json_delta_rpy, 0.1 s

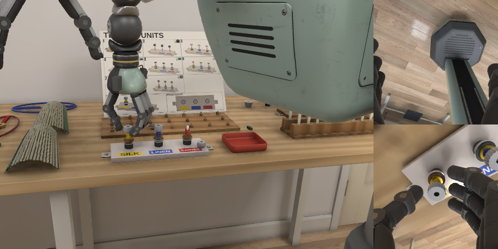R 528 35 72, 0 1 -100, -79 -62 0, 31, tips 0 -25 145, 23 22 146, 0 24 147, -23 22 146. L 360 245 282, 0 0 -100, 0 -100 0, 126, tips 0 76 145, 23 -74 147, 0 -74 147, -23 -74 147. Base. Camera -178 380 356, 76 -56 -34, -59 -81 2

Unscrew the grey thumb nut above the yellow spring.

{"right": {"rotation": {"roll": 0.0, "pitch": 0.2, "yaw": -12.5}}}
